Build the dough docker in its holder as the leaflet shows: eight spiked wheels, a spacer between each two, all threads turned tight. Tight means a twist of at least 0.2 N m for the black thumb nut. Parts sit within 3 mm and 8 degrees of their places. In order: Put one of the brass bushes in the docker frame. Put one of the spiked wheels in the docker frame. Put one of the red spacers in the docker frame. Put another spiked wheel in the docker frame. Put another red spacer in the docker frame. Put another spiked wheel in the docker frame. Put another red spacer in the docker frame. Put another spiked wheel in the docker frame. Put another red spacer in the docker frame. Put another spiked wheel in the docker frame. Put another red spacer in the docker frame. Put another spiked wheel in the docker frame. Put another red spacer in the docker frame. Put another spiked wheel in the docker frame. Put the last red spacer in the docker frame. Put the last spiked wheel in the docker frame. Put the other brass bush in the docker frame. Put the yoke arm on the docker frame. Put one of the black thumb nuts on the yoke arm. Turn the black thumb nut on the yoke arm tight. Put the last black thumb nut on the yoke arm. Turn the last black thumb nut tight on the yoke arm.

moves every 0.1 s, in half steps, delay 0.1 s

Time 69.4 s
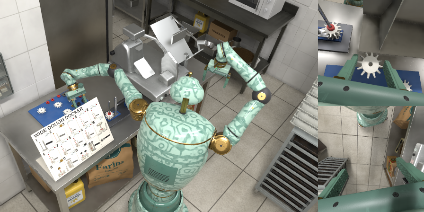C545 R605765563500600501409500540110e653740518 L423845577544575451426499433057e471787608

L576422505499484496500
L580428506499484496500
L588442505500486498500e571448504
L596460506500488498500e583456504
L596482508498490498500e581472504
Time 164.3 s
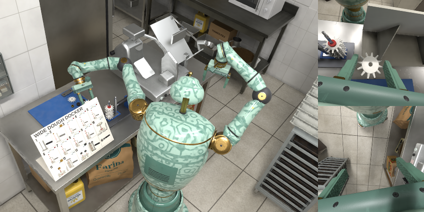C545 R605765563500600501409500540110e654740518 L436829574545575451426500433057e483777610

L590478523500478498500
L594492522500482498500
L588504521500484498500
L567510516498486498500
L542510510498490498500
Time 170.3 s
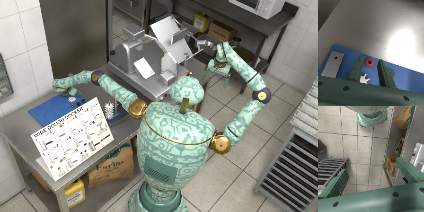C545 R605765563500600501409500540110e654740518 L402865629540574554581500441031e444792587

L500498498500500500500
L500498498
L500500500
L502506502
L507514505
L509524509
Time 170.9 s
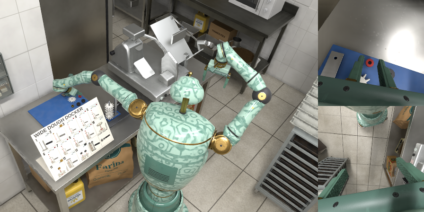C545 R605765563500600501409500540110e654740518 L403866630540574554581500441031e444792587

L509532509
L507528505
L502520502
L500510500
L500506500
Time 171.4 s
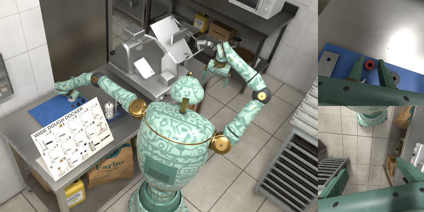C545 R605765563500600501409500540110e654740518 L404872632540574554581500441031e443796587

hold
hold
hold
L500498498500500500486
hold
hold
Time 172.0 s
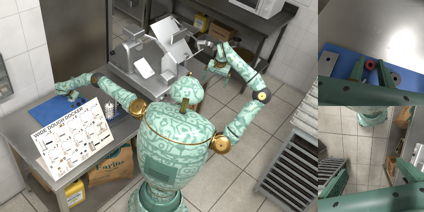C545 R605765563500600501409500540110e654740518 L404873632540574554581500441020e443796587

hold
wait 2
L500486500
L502472498
L511454492
L518442485500504500500
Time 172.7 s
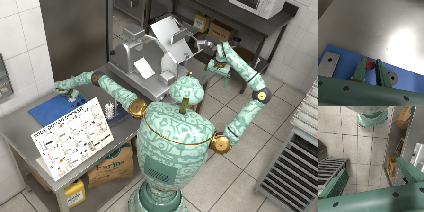C545 R605765563500600501409500540110e654740518 L405866631539574554581500441020e445792589

L520448483500514500500
L521464481500528500500
L527470476500536500500e499482492
L536466468500536498500
L541460462500536498500
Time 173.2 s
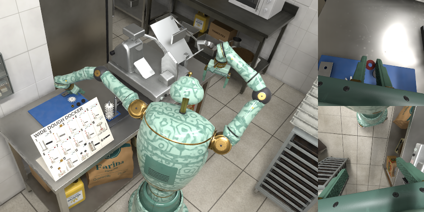C545 R605765563500600501409500540110e653740518 L411857625550574544566501425020e448784589

L543458461500538498500
L543460461498540498500
L543460461498540498500
L543458461500538500500
L543458459500538500500
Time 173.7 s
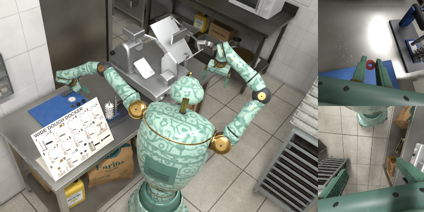C545 R605765563500600501409500540110e653740518 L424846615562575523534501406020e454776592

L543458459500540498500
L543460461498540498500
L543460461498538498500
L543460459500538498500
L541458460500538498500
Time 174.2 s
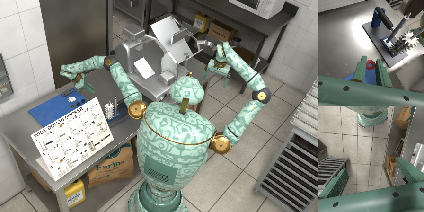C545 R605765563500600501409500540110e653740518 L434836606567574503504500400020e463768596

L539460462500538500500
L537466466498538500500
L534472469498538498500
L530478469498540498500
L530482469500540500500
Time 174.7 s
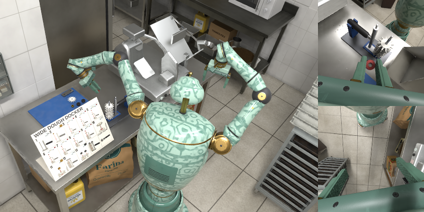C545 R605765563500600501409500540110e653740518 L443828597564574480470500405020e476764601

L541484460500534500500e566502525
L555486449500528500500
L562496442498526500500
L562506442498528500500
L546510455498524498500
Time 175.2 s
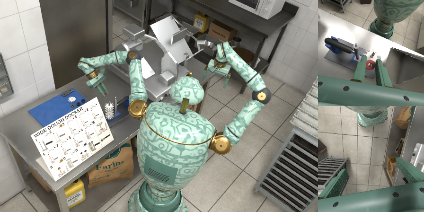C545 R606765563500600501409500540110e653740518 L457827585555575464445500416020e496769609

L528508472498516498500
L512504486
L503502495500502500500
L500500498
hold
L500500498
